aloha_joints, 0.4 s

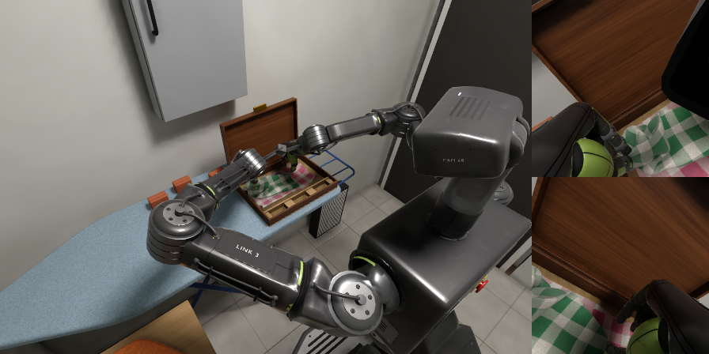R joints 94 25 -93 101 -127 83 -96, 547 -56 946, 5 -1 -100, 99 -10 6, 15, tips 15 26 124, 15 67 125, 7 44 74, -10 40 66, -22 40 59. L joints 112 40 -114 108 69 -51 79, 532 102 956, -1 -21 -98, -100 7 0, 0, tips 15 -39 125, 20 -52 126, 6 -45 63, -10 -43 56, -22 -42 51. Torso joints 362. Base. Camera -69 456 1626, 61 -41 -67, -57 -82 -1
[1.951, 0.694, -1.990, 1.881, 1.209, -0.892, 1.372, 0.00, 0.015, -0.039, 0.125, 0.020, -0.052, 0.126, 0.006, -0.045, 0.063, -0.010, -0.043, 0.056, -0.022, -0.042, 0.051, 1.641, 0.444, -1.620, 1.761, -2.213, 1.451, -1.668, 0.15, 0.015, 0.026, 0.124, 0.015, 0.067, 0.125, 0.007, 0.044, 0.074, -0.010, 0.040, 0.066, -0.022, 0.040, 0.059, 0.362, 0.000, 0.000, 0.000]

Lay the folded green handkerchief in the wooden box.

[1.942, 0.715, -1.979, 1.862, 1.233, -0.860, 1.336, 0.00, 0.017, -0.058, 0.118, 0.019, -0.033, 0.118, 0.006, -0.044, 0.063, -0.010, -0.043, 0.056, -0.021, -0.041, 0.051, 1.638, 0.390, -1.623, 1.708, -2.233, 1.457, -1.641, 0.16, 0.015, 0.026, 0.124, 0.015, 0.067, 0.125, 0.007, 0.044, 0.074, -0.010, 0.040, 0.066, -0.021, 0.039, 0.060, 0.362, 0.000, 0.000, 0.000]
